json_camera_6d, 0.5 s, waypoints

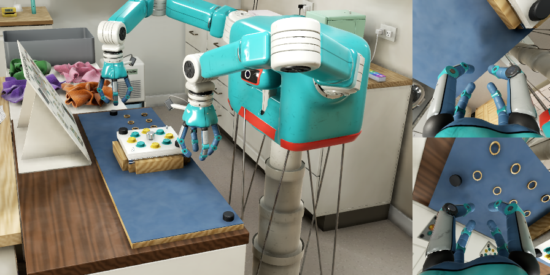R -289 -122 1721, -2 92 39, 19 39 -90, 36, tips 0 -24 123, 25 0 123, 0 25 123, -25 0 123. L -18 34 1335, -4 92 39, -32 -38 87, 37, tips 0 25 123, 25 0 123, 0 -25 123, -25 0 123. Base. Camera 656, 3 -92 -39
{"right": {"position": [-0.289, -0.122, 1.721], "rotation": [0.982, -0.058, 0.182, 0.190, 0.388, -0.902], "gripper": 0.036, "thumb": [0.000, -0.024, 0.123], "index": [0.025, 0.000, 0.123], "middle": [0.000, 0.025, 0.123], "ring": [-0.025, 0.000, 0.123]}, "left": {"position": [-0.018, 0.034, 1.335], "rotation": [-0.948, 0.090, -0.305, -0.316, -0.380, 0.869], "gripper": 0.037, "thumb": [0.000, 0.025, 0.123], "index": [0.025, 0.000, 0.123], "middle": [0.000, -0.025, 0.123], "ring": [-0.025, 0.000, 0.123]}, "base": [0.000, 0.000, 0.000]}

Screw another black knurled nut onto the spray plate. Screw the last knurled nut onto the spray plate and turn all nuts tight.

{"right": {"position": [-0.308, -0.133, 1.793], "rotation": [0.866, -0.181, 0.466, 0.499, 0.348, -0.794], "gripper": 0.034, "thumb": [0.000, -0.023, 0.123], "index": [0.024, 0.000, 0.123], "middle": [0.000, 0.024, 0.123], "ring": [-0.024, 0.000, 0.123]}, "left": {"position": [0.028, 0.091, 1.243], "rotation": [-0.774, 0.217, -0.595, -0.632, -0.317, 0.707], "gripper": 0.025, "thumb": [0.000, 0.021, 0.122], "index": [0.019, 0.000, 0.121], "middle": [0.000, -0.019, 0.121], "ring": [-0.019, 0.000, 0.121]}, "base": [0.000, 0.000, 0.000]}
